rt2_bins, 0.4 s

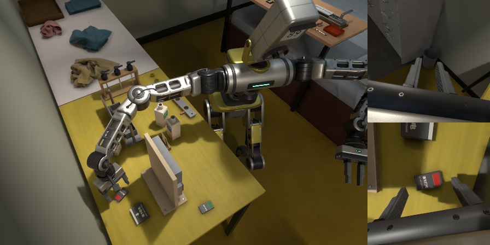R 357 -660 44, 13 11 -98, 67 -74 0, 86. L 548 204 199, 85 -37 -37, -40 -92 0, 28. Base. Camera 786 -458 995, -61 11 -79, 18 98 0

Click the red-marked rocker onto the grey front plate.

0 130 131 108 127 128 128 100 128 128 128 128 128 128 191 128 128 128
